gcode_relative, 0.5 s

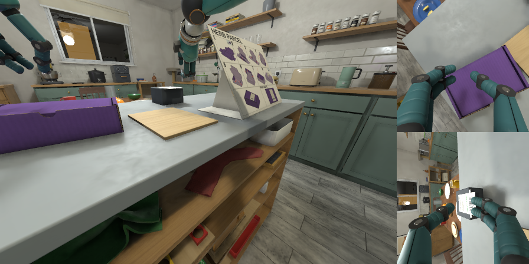R 771 -58 286, 87 9 -49, -45 -29 -85, 30, tips 0 -24 145, 12 23 146, -12 23 146. L 564 278 276, 40 6 -92, -15 -98 -12, 26, tips 0 22 145, 12 -21 147, -12 -21 147. Base. Camera 194 -16 251, 91 -16 -38, -17 -98 0

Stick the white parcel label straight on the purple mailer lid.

T1 G91 G1 X10.7 Y8.4 Z-36.3 A0.0 B0.0 C0.0 S22.0
T1 M100 (thumb) 0.0 4.0 -0.9
T1 M100 (index) 0.0 -3.3 -0.5
T1 M100 (middle) 0.0 -3.5 -0.3
T2 G91 G1 X0.0 Y0.0 Z0.0 A0.0 B0.0 C0.0 S26.5
